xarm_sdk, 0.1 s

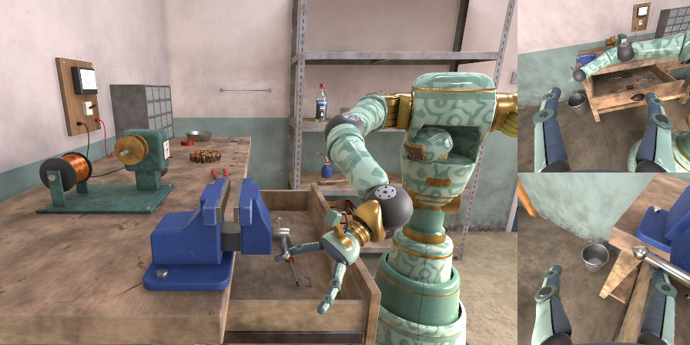R 635 -261 908, 61 -62 -49, -62 -76 19, 83, tips 0 -50 96, 0 51 96. L 331 124 1152, 21 -96 -21, -97 -18 -17, 83, tips 0 50 96, 0 -49 97. Camera 992 -191 1162, -90 -33 -27, -34 94 0
right.set_servo_cartesian([635.0, -261.1, 907.7, 158.6, -58.4, -21.0])
right.set_gripper_position(850)
right.move_thumb(0.0, -49.7, 96.3)
right.move_index(0.0, 51.3, 95.7)
left.set_servo_cartesian([331.5, 123.9, 1152.0, -140.3, -74.5, -118.3])
left.set_gripper_position(850)
left.move_thumb(0.0, 49.7, 96.4)
left.move_index(0.0, -49.4, 96.7)

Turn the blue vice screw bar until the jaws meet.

right.set_servo_cartesian([627.5, -263.4, 956.5, 157.7, -58.3, -19.9])
right.move_thumb(0.0, -49.5, 96.5)
right.move_index(0.0, 50.7, 96.3)
left.set_servo_cartesian([331.9, 124.9, 1151.7, -140.0, -74.5, -118.5])
